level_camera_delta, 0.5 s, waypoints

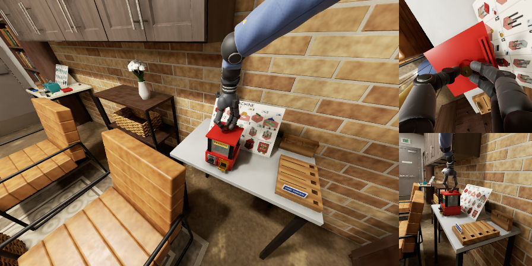R 128 378 566, 3 100 1, 86 -3 51, 18, tips 0 -21 176, 15 19 178, -15 19 178. Base. Head 4 37. Camera 587, -1 60 80, 100 2 0

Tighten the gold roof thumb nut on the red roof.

R500500501500535499482t500526488i500481492m500480492 B500500500
